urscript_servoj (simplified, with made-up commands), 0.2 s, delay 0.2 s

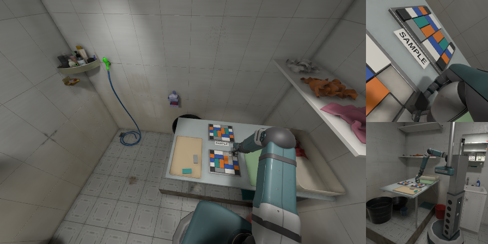R joints -8 66 92 -7 -19, 627 86 889, -9 -21 -97, 91 39 -16, 17, tips 16 24 124, 15 68 125, 6 44 67. Torso joints 840. Base. Camera 8 213 1790, 58 34 -74, 50 -86 0
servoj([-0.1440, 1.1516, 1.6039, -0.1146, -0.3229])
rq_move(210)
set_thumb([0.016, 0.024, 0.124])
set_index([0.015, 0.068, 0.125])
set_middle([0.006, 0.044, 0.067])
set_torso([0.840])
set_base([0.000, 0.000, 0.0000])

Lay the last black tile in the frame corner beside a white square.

servoj([-0.1429, 1.1518, 1.6032, -0.1147, -0.3236])
rq_move(196)
set_thumb([0.016, 0.021, 0.124])
set_index([0.015, 0.072, 0.126])
set_middle([0.006, 0.044, 0.068])
set_base([0.000, 0.000, -0.0002])
